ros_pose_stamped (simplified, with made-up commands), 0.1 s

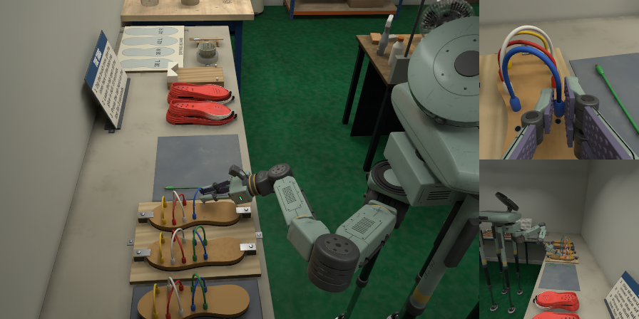R 719 -151 82, 88 -21 -42, -23 -97 1, 10. Base. Camera 736 752 1027, -9 -74 -66, -99 10 3
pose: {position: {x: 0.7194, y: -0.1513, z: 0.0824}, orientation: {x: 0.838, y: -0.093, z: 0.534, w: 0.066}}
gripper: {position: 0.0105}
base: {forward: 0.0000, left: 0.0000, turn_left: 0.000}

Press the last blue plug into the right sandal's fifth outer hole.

pose: {position: {x: 0.7195, y: -0.1514, z: 0.0830}, orientation: {x: 0.838, y: -0.092, z: 0.534, w: 0.066}}
gripper: {position: 0.0000}
base: {forward: 0.0000, left: -0.0001, turn_left: 0.000}
